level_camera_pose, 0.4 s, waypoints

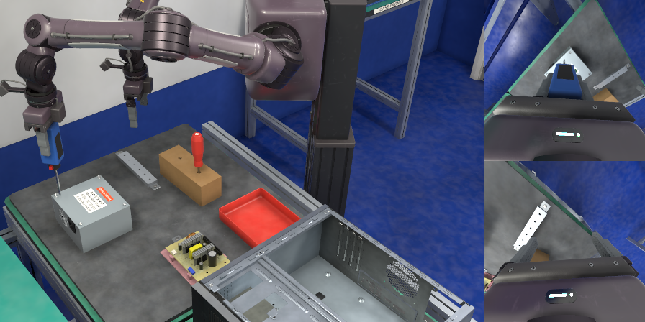R -281 1060 1613, 0 100 0, 12 0 99, 110. L -434 915 1250, -2 100 1, 18 0 98, 42. Base. Camera 1183, 1 61 79, 100 -2 0
R430765653500600500512500599110 L392729562498600501518500598042 B500500500

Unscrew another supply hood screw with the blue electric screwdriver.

L405728545499600500513500599032
